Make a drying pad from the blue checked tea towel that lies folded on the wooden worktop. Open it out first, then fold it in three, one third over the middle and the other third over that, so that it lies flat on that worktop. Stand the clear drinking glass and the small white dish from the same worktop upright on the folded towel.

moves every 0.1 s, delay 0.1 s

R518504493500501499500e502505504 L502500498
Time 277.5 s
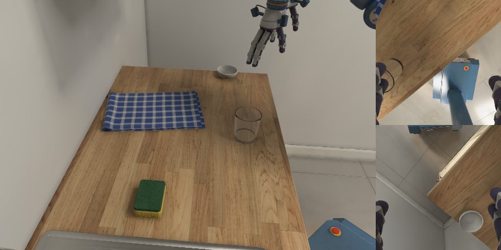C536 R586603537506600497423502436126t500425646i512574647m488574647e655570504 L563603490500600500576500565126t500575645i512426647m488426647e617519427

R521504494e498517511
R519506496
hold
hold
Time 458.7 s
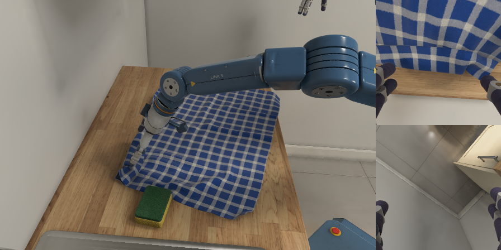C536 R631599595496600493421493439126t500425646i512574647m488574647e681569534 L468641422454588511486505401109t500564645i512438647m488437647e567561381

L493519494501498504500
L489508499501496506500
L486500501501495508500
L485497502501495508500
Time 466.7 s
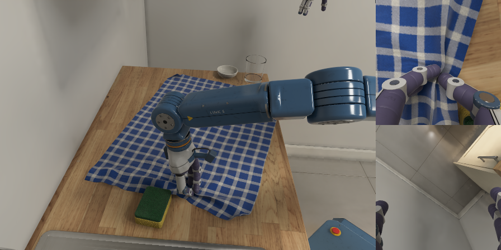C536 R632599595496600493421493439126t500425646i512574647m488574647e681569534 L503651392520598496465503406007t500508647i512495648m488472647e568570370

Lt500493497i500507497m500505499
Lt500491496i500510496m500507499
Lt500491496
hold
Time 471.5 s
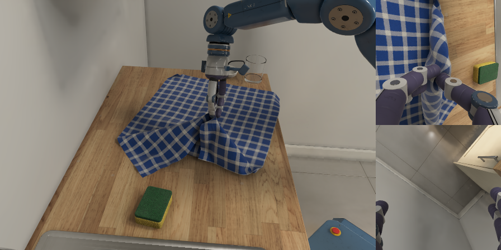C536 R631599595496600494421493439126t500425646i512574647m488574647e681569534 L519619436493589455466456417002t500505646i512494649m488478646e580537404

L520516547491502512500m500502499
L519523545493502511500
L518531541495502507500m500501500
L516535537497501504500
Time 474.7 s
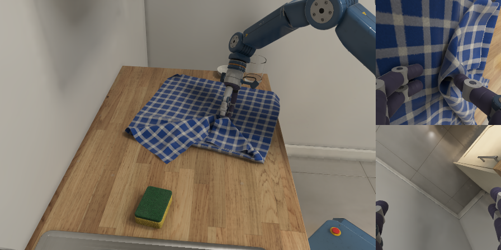C536 R631599595496600493421493439126t500425646i512574647m488574647e681569534 L531647471476578443473438426039t500529646i512472647m488472646e592553451

L504498505
L508497514
L512496523
L513496526
L511486522
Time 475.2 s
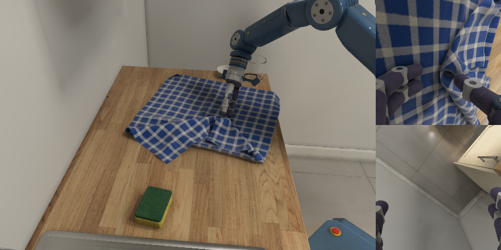C536 R631599595496600494421493439126t500425646i512574647m488574647e681569534 L533647477476578443473438426039t500529646i512472647m488472646e594555455

L506471513502500500500
L495469497507499500500
L484481480513498501500
L476493469517498501500
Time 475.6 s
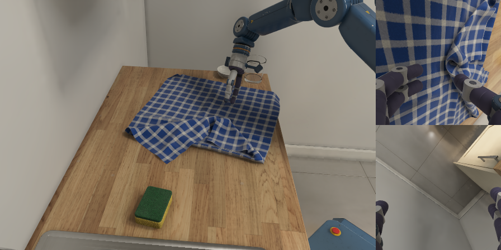C536 R631599596496600493421493439126t500425646i512574647m488574647e681569534 L535638483476580446474441424039t500529646i512472647m488472646e597552455

L473498467518497501500
L473500467518497500500
L475500468518497500500
L472500464517496499500
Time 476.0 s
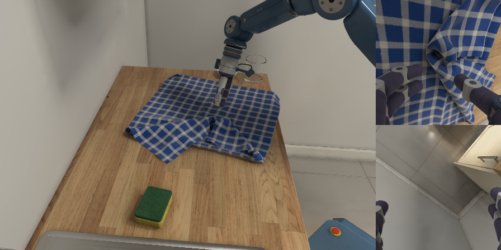C536 R631599595496600493421493439126t500425646i512574647m488574647e681569534 L524637472477591466477461411039t500529646i512472647m488472646e589542437

L469500460515494496500
L466501457513493492500
L464501455511492490500
L465502455507492493500
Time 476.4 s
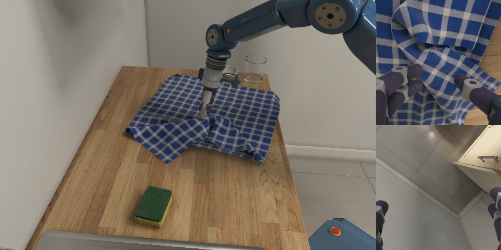C536 R632599595496600493421493439126t500425646i512574647m488574647e681569534 L512638458485598487482484403039t500529646i512472647m488472646e578543414

L466501456504492497500
L468500458502493500500
L469500458503493501500
L473500462505494502500
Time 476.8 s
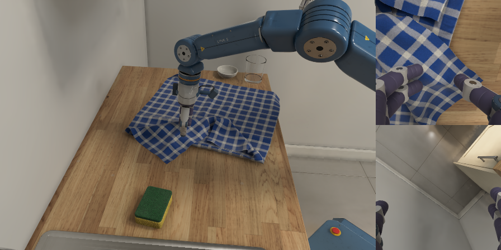C536 R631599595496600493421493439126t500425646i512574647m488574647e681569534 L497639441493600495492494401039t500529646i512472647m488472646e570552402

L479500468506495503500
L489499479504496502500
L499498489
L504498495500499501500
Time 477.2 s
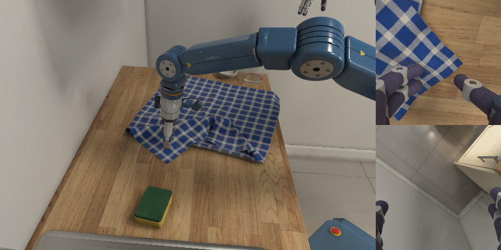C536 R631599595496600493421493439126t500425646i512574647m488574647e681569534 L486640430491600502498502400039t500529646i512472647m488472646e567558396

hold
hold
L505508494
L506517494
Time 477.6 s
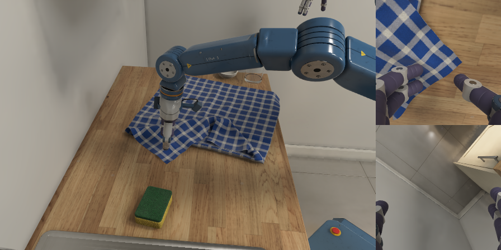C536 R631599595496600493421493439126t500425646i512574647m488574647e681569534 L486640430491600503499502400039t500529646i512472647m488472646e567558395

L506522493500500500500
L505520494
L505516494
L505510494500499500500
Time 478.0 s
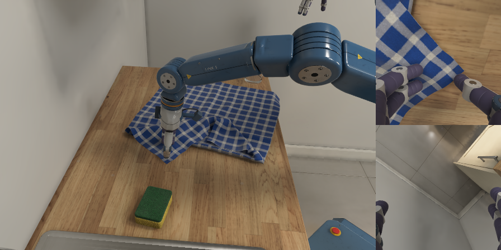C536 R631599595496600493421493439126t500425646i512574647m488574647e681569534 L486648429491600503498503400039t500529646i512472647m488472646e565561395

L505503495
hold
hold
hold
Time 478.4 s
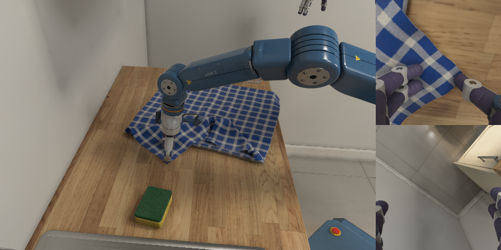C536 R632599595496600493421493439126t500425646i512574647m488574647e681569534 L487651429490600503498503400039t500529645i512472647m488472646e565562395

L504500495499499500500t500501500
L504501496498499500500
Li500499500
hold
hold
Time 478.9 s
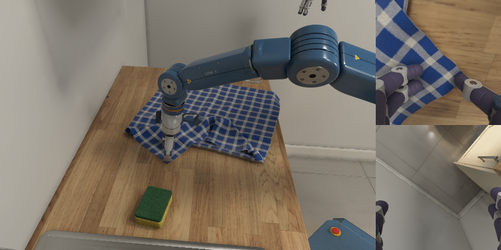C536 R632599595496600493421493439126t500425646i512574647m488574647e681569534 L487651429490600502499501400039t500529645i512473646m488472646e565562396

Lt500496500i500504500m500505500
Lt500495500
L504500495
Lt500495500i500504500m500505500
Lt500496500m500505500
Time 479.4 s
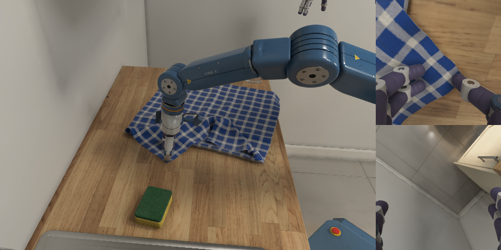C536 R632599595496600493421493439126t500425646i512574647m488574647e681569534 L487651429490600502499501400032t500525645i512476646m488476646e565562396

Lt500496500i500503501
Lt500496500i500503501m500505500
Lt500496500i500504500m500505500
Lt500496500i500504500
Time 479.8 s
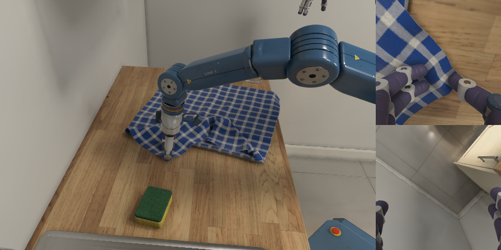C536 R632599595496600493421493439126t500425646i512574647m488574647e681569534 L487651429490600502499502400023t500521645i512478646m488481646e565562396

Lt500496500i500504500m500505500
Lt500496500m500505500
Lt500496500i500503500m500505500
Lt500496500i500503501m500505500
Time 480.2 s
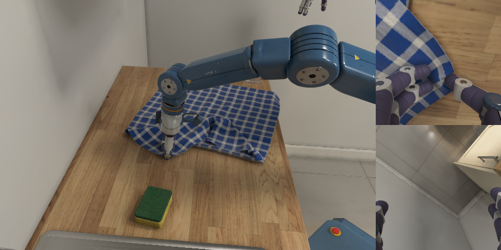C536 R632599595496600493421493439126t500425646i512574647m488574647e681569534 L487651429491600502499502400014t500516645i512483646m488487647e565562396

Lt500496500i500503501m500505500
Lt500496501i500498501m500505500
Lt500496500m500505500
Lt500495500m500505500
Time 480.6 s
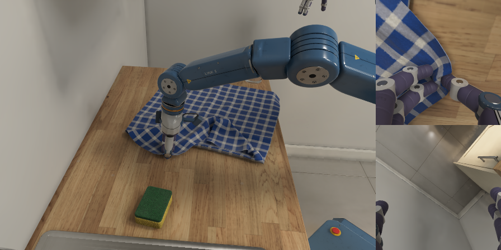C536 R632599595496600493421493439126t500425646i512574647m488574647e681569534 L487651429491600502499502400005t500511645i512485646m488493647e565562396

Lt500495500m500506500
Lt500495500
Lt500498499i500501500m500503498
Lt500494497i500505499m500507497
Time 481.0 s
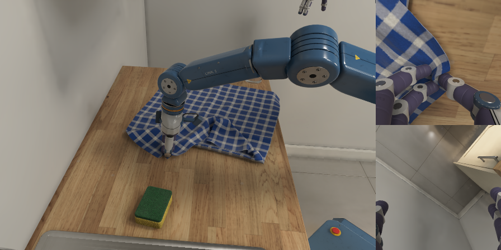C536 R632599595496600493421493439126t500425646i512574647m488574647e681569534 L487651429490600501499501400002t500508646i512483647m488494648e565562396

Lt500491496i500507498m500509496
hold
hold
hold
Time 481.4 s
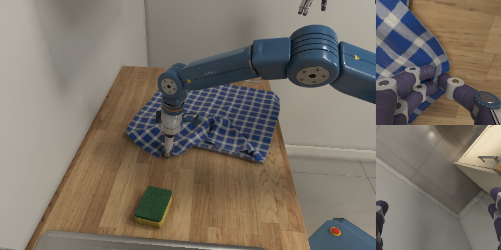C536 R632599595496600493421493439126t500425646i512574647m488574647e681569534 L487651429490600501499501400000t500508646i512489645m488494648e565562396

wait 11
L504499496
L503492497
L503483500
L503477503m500510496
L503477505
